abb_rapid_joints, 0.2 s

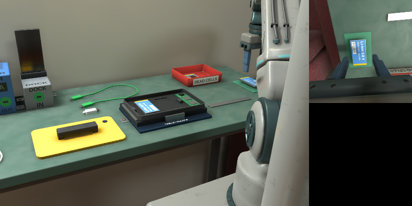R joints 33 39 -9 77 7 64 -42, 526 -376 74, 1 0 -100, 2 100 0, 56. Torso joints 392. Base. Camera -265 424 409, 81 -42 -41, -45 -89 1
MoveAbsJ [33.1,38.9,-9.4,77.3,6.6,64.0,-42.2], vmax, fine, tool0;
g_MoveTo 56.0;
Set_torso [391.9];
Set_base [0.0,0.0,0.0];

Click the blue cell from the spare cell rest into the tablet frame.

MoveAbsJ [33.3,41.2,-9.1,77.6,6.9,61.3,-42.4], vmax, fine, tool0;
Set_base [0.1,0.0,0.0];
